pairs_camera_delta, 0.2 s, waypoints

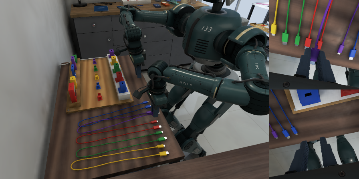R 19 -80 884, 12 76 64, -25 -60 76, 24. L 85 97 744, 1 78 63, -25 -60 76, 15. Base. Camera 614, 0 -79 -62

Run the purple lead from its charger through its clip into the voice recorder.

R: position x=+11 y=+42 z=-29 rotation rx=-1.1 ry=-1.8 rz=+1.7 | L: position x=+3 y=+8 z=-52 rotation rx=-0.2 ry=-0.2 rz=+0.2 grip=-15 | base forward=+0 left=+0 turn_left=+0.0
